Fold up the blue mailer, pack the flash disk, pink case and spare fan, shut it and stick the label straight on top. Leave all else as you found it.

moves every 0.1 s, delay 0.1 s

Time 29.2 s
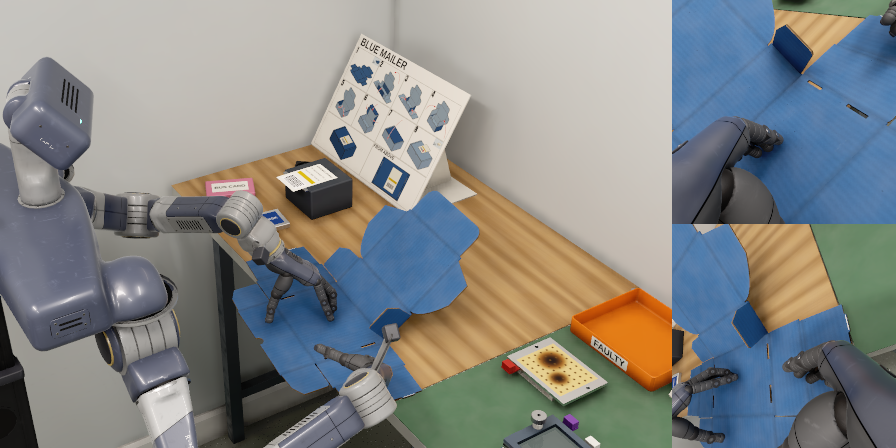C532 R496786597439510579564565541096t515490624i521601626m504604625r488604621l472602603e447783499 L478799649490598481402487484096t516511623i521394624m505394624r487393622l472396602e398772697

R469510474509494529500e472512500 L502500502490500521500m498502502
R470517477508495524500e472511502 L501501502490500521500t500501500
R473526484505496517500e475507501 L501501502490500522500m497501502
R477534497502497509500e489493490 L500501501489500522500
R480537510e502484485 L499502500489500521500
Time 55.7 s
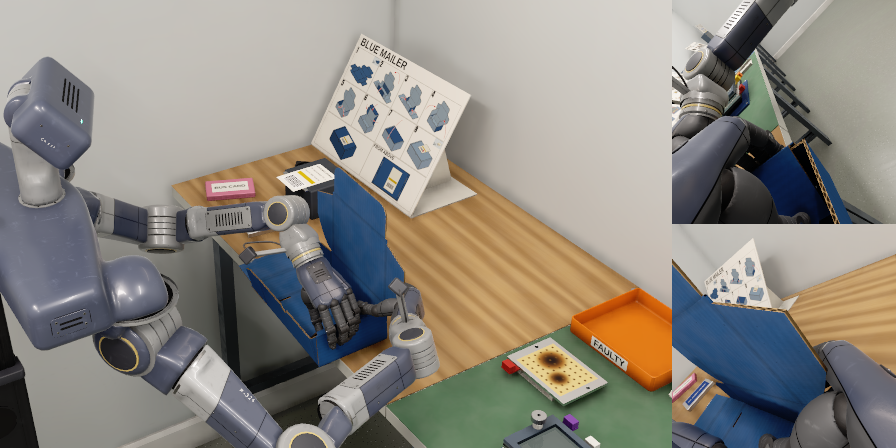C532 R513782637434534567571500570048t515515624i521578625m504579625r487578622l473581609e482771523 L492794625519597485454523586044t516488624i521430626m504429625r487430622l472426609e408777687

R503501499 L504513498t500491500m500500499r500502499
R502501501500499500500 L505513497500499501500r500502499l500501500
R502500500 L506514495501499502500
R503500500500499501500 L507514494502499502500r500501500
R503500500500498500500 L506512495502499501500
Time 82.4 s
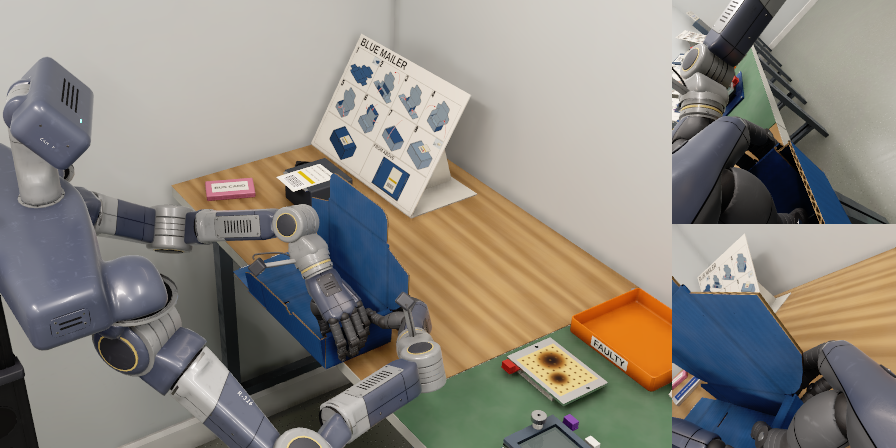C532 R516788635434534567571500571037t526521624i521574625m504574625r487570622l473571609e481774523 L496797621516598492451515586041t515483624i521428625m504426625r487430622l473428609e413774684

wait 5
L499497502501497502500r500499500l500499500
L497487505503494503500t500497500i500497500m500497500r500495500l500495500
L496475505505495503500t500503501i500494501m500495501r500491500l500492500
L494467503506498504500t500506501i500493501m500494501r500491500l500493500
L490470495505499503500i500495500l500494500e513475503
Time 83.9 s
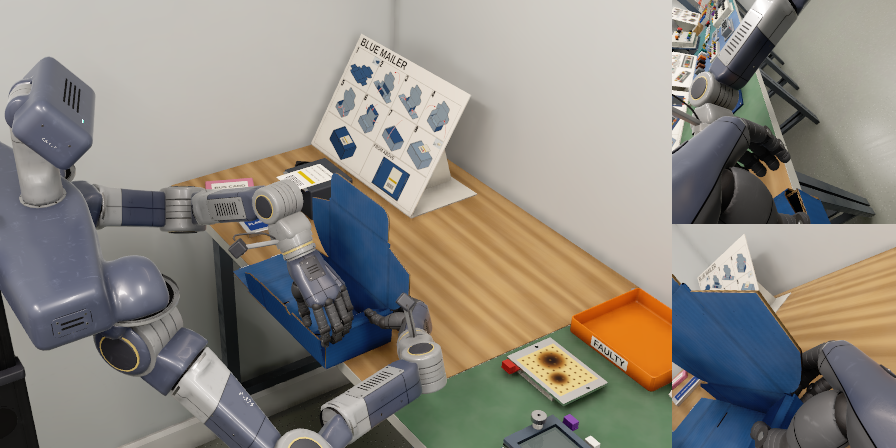C532 R516788635434534567571500571037t526521624i521574625m504574625r487570622l473571609e481774523 L486783613509600503445503584052t515487625i521420625m504420626r487420622l473417609e420763685

L500517493
L504515498
L507509503
L508503506
L509500507
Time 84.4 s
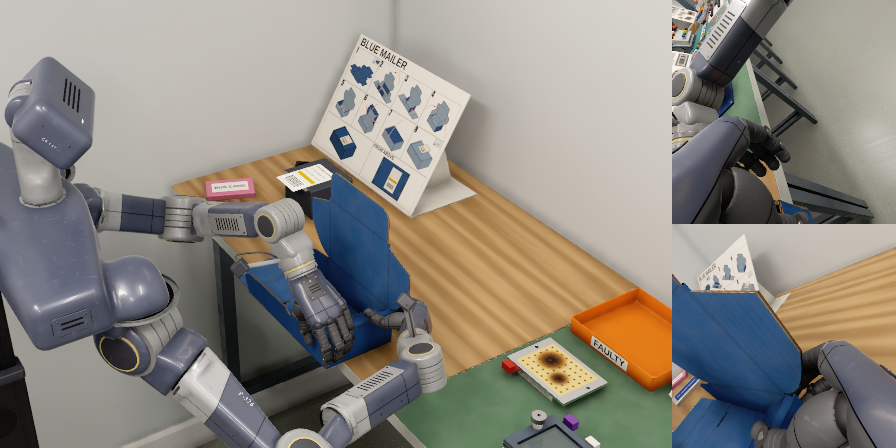C532 R516788635434534567571500571037t527521624i521574625m504574625r487571622l473571609e481774523 L489790612508600503445502584052t516487625i521420625m504420626r487420622l473417609e420767682

R498506501 L509500507
R498510500 L506500505
R498514500 Lt497500499
R499517500 Lt496500499
R499518500
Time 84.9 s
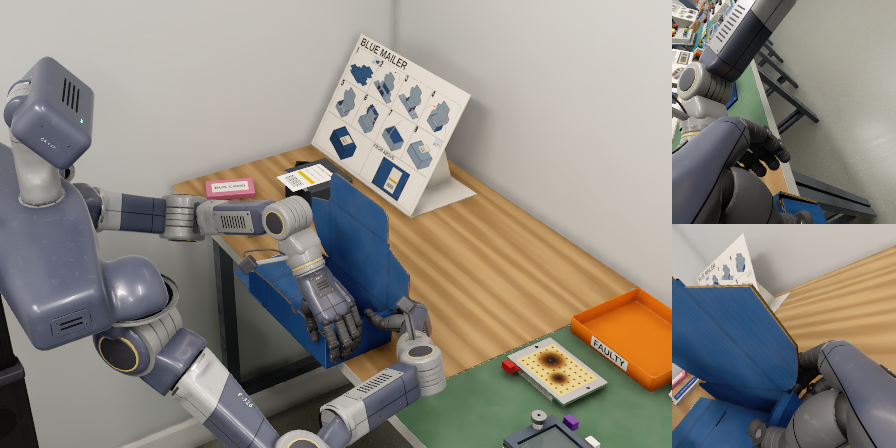C532 R516790635434533567571500570037t532522623i521574625m504574625r487571622l473571609e480775524 L491790613509600503445502584052t517487624i521420625m504420626r487420622l473417609e420767682

R498516500 Lt495500500
hold
Lt494500500
hold
L500499501
L494493499t494501500e500495504
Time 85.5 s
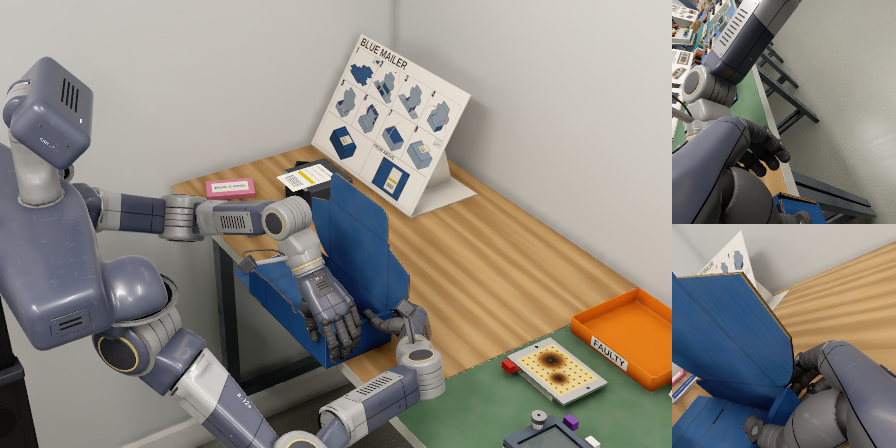C532 R516791635434533567571500570037t535522623i521574625m504574625r487571622l473571609e480776524 L491790613509600503445502583052t517486624i521420625m504420626r487420622l473417609e420767682

L489487499
L495483508
L505483518499500500500t497501499
L514492524
L515505523499500499500t501500500
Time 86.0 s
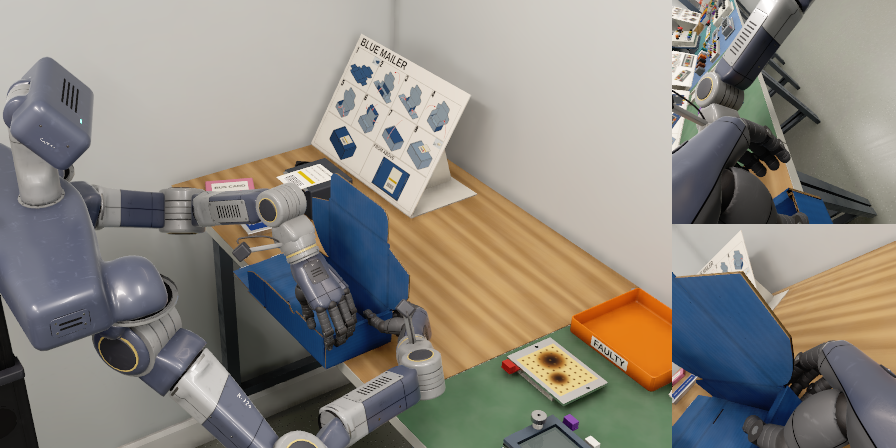C532 R516791635434533567571500570037t536522623i521574625m504574625r487571622l473571609e480776524 L490783618509600502445503583053t511487624i521420625m504420626r487420622l473417609e420763685

L511517515498501499500t504500501
L505525506498501499500
L503525501498500498500
L503522498498500498500t501499500e493512499
L504517496498500498500
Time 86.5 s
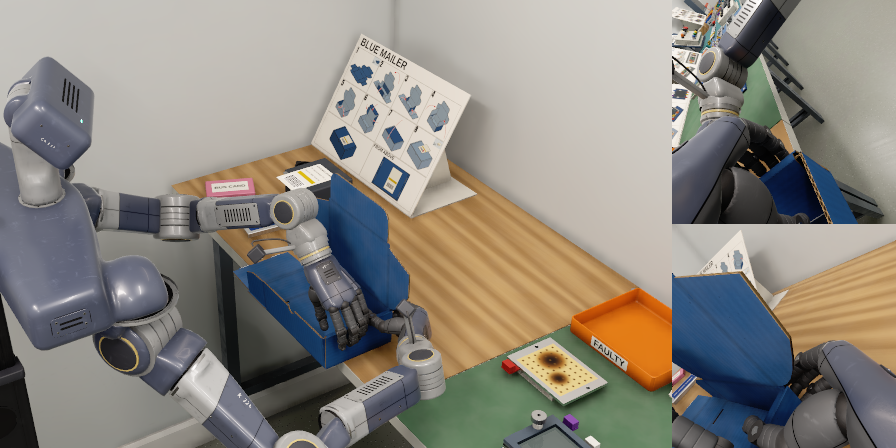C532 R516791635434533567571500570037t536522623i521574625m504574625r487571622l473571609e480776524 L495793623511599498446508584053t515487625i521420625m504420626r487420622l473417609e416770685

L504513495497500498500
L503507496
L501502499
hold
hold
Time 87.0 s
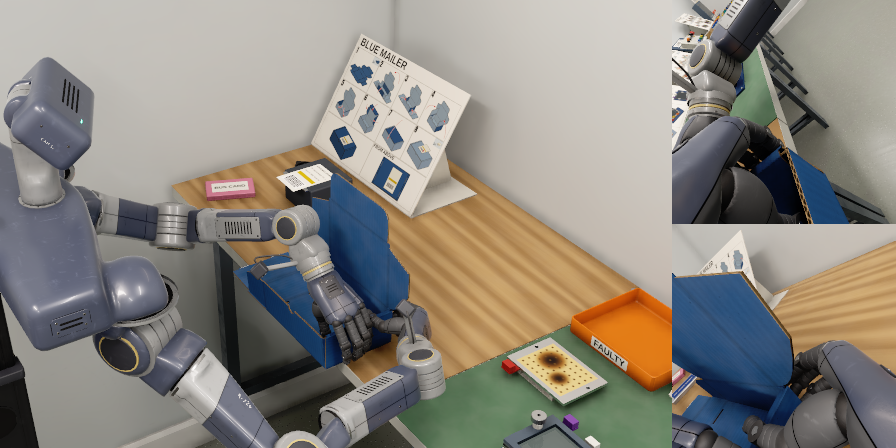C532 R516791635434533567571500570037t536522623i521574625m504574625r487571622l473571609e480776524 L496798621514599496446511583052t515487625i521420625m504420626r487420622l473417609e415773684

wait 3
L501500500
hold
L500500500
hold
hold
R499510499 Lt500495500i500505500m500505500r500505500l500505500
hold
R499509500 Lt500495500i500505500m500505500r500505500l500505500
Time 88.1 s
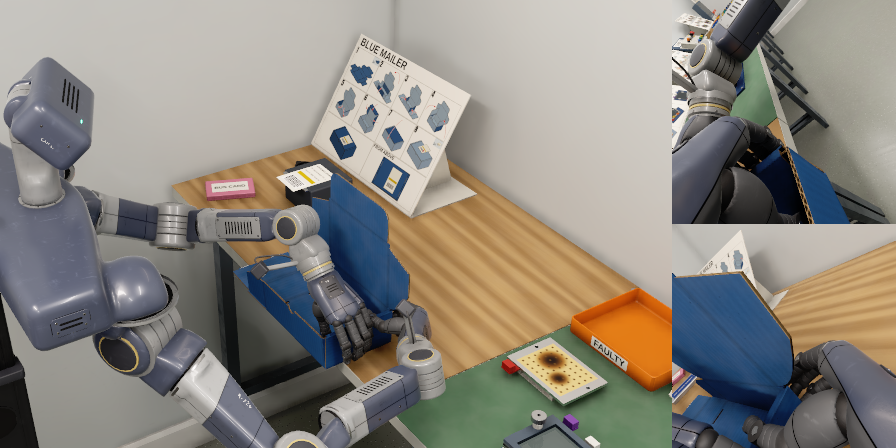C532 R516791635434533567571500570037t535522623i521574625m504574625r487571622l473571609e480776524 L497798621514599496446511583050t515486625i521421625m504421626r487421622l473419609e415773684

R499507500 L500501499499500500500t500502500i500505500m500505500r500505500l500505500
R499506499 Li500505500m500505500r500505500l500505500
R498504499 Li500505500m500505500r500505500l500505500
R498503500 L499499501500500499500i500505500m500506500r500505500l500505500
R499502500 L499499500499501499500i500505500m500506500r500505500l500505500
